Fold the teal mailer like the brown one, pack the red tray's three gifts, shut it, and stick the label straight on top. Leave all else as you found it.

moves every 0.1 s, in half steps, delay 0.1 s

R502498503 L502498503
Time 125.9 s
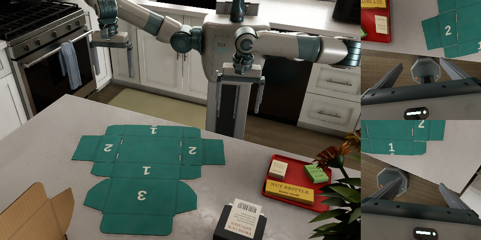C535 R434659551500600500401500515128e409601631 L553670504500600500401500515128e637613507

R504492502 L501492502
R504478502e501480497 L501480502e497484499
R503460501e502462496 L503460501e497466499
R501444502e502448496 L504444502e498452501
R502440503e502446496 L504442502e498450501
R502444503e502446496 L502446503e497452499
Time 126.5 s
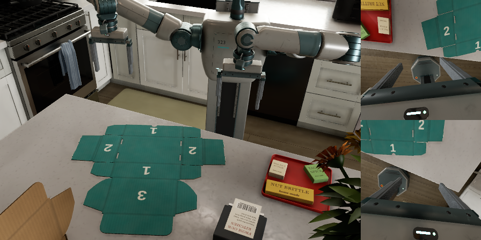C535 R434652551500600500401500515128e410594631 L553663504500600500401500515128e637606507

R504448502e499448496 L501450502e497454499
R503460501e497454495 L501460502e498458497
Re497470495
hold
R502498503
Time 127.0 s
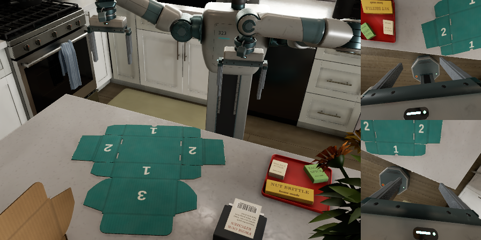C535 R434644551500600500401500515128e409586631 L553654504500600500401500515128e637598507

hold
L504496502
hold
B500499499
B503492496
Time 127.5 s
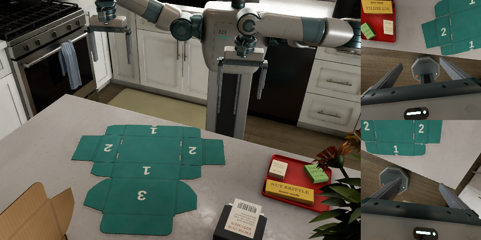C535 R434644551500600500401500515128e409586631 L553655504500600500401500515128e637598507

B508479490
B513465484
B517454479
B520446475
B521442472
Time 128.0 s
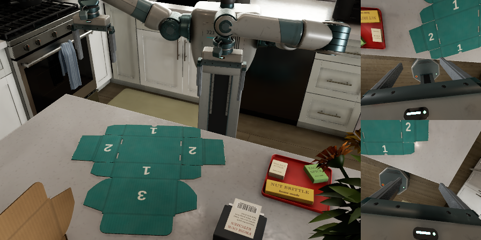C535 R414644554500600500402500520128e396586635 L530655501500600500402500520128e618598501

B520443472
B518447475
B516455478
B512466483
B508480489
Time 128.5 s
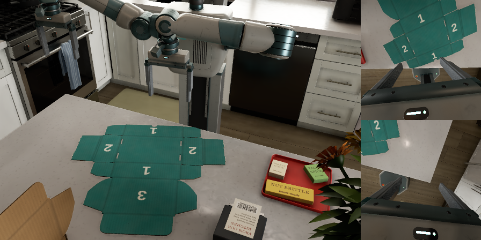C535 R378644564501600500404501529128e367586647 L488654501501600500404501529128e576598492

B503492496
hold
hold
hold
hold
